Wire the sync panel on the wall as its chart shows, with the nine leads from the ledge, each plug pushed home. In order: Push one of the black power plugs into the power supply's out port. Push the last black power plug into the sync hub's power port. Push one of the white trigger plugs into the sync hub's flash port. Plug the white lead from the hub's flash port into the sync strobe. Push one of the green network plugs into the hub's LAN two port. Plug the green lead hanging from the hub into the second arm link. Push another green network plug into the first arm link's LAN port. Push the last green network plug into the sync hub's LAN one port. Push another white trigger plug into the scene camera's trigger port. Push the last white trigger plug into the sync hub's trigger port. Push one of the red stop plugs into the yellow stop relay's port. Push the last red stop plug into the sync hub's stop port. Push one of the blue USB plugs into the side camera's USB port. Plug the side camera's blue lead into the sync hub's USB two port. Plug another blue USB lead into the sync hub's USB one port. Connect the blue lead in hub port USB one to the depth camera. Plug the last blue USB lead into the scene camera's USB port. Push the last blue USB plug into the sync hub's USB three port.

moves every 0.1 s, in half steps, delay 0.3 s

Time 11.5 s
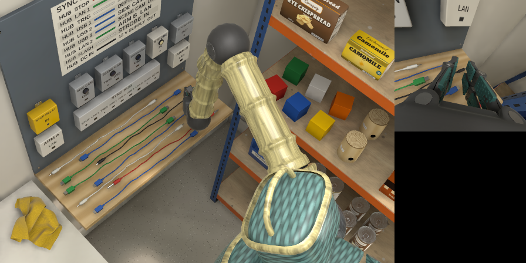C555 R537897570494551586600500507021e549749495

R504516523498510499500
R503504510
R501502503
hold
hold
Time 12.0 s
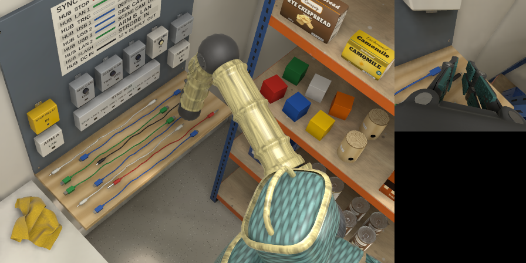C555 R539906583508554584599500490021e544761497

hold
hold
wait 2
R500500500500508500500
R498502499503516499500
R496502500503524497500
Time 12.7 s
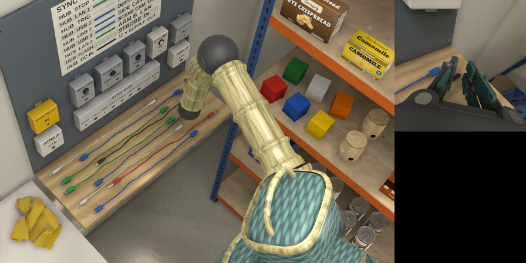C555 R539907583508554584599500490021e544762497

R496504500503532497500
R493506502505534498500
R494508500505536498500
R496508500505536498500
R496508500506536496500
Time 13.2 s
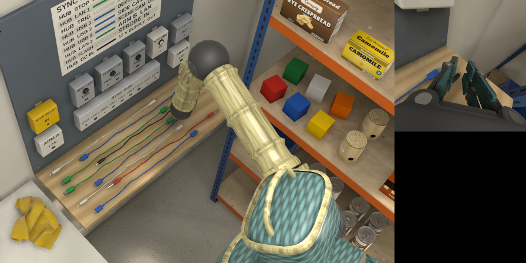C555 R538907584523552582596499473021e537765494

R495506502506536496500
R495508502505534498500
R496508500503530497500
R497512501503526497500
R499516502503516499500
